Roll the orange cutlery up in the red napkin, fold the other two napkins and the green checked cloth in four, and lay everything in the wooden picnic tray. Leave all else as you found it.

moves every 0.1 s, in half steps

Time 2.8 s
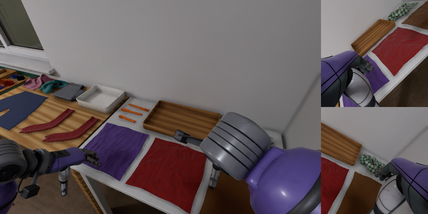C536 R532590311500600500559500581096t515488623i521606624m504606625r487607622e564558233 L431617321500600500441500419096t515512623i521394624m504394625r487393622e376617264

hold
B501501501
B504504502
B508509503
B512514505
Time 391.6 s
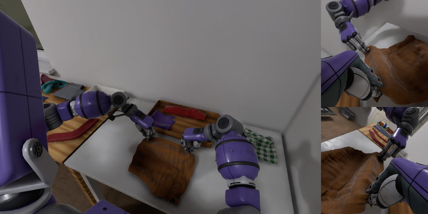C536 R522642365488599511410485541000t516538625i525548625m508550626r489543556e540613283 L478642384516599498410515541000t513461625i525452625m505448626r490457556e380602377

R499448492518502497500 L496448495514496488500
R500442494520504496500 L498442494516496487500
R498440494521504498500 L497440497516496487500e470470502
R498442496519504499500e512482478 L500440500514498488500
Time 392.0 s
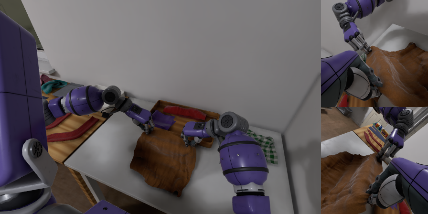C536 R522630364491596526411481541000t516538625i525548625m508550626r489543556e543611277 L478630384525596510411519541000t513461625i525452625m505448626r490457556e374597377

R503444501518504497500 L501444502515498489500
R505442507520504496500 L503442507515496489500
R505442511518504497500 L505444511515496489500
R506444515517504495500 L506444515515496489500
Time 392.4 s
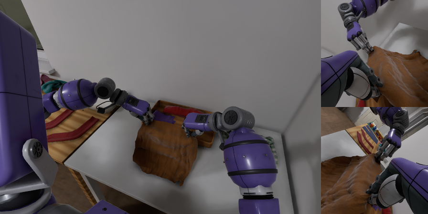C536 R522617366495592539411478541000t516538625i525548625m508550626r489543556e544608274 L479617385532592522411522541000t513461625i525452625m505448626r490457556e371592378

R507446517517504495500 L507444517515496489500
R507444517517504495500 L507444517515496489500
R506444515517504495500 L507444517515496489500e498472501
R506446515517504495500 L507446517516496491500
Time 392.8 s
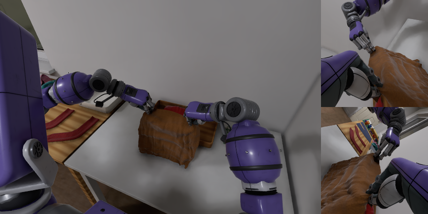C536 R524605370500586550412476541000t516538625i525548625m508550626r489543556e545605276 L481605389539586533412524541000t513461625i525452625m505448626r490457556e371587378

R506450515516504498500e502484506 L506448515514496492500
R506456515514504496500 L505458513512496493500
R506466510512504497500t502523491 L505466511510496494500
R503476507508502499500 L503476507507498495500
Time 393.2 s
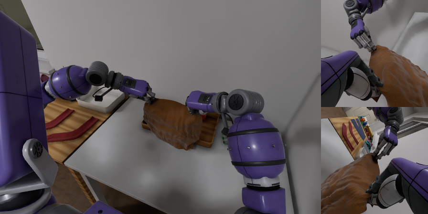C536 R526595373504581559412474540000t516538625i525548625m508550626r489543556e545602277 L482595393542580542412525540000t513461625i525452625m505448626r490457556e371583378

R502486504506500498500 L502484504503498497500
R501494502 L501494502
hold
hold
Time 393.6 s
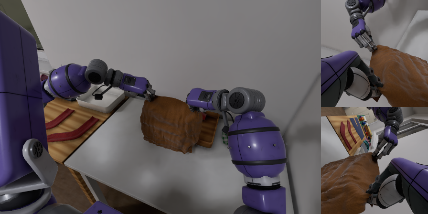C536 R526593373505579561412474540000t516538625i525548625m508550626r489543556e545602278 L482593393543579543412526540000t513461625i525452625m505448626r490457556e371582378

hold
hold
hold
hold
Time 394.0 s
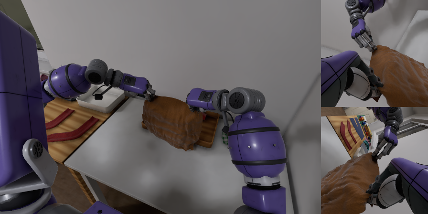C536 R526593373505579561412474540000t516538625i525548625m508550626r489543556e545602278 L482593393543579543412526540000t513461625i525452625m505448626r490457556e371582378

hold
hold
hold
hold
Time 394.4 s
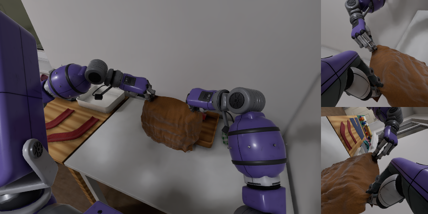C536 R526593373505579561412474540000t516538625i525548625m508550626r489543556e545602278 L482593393543579543412526540000t513461625i525452625m505448626r490457556e371582378

hold
hold
hold
hold
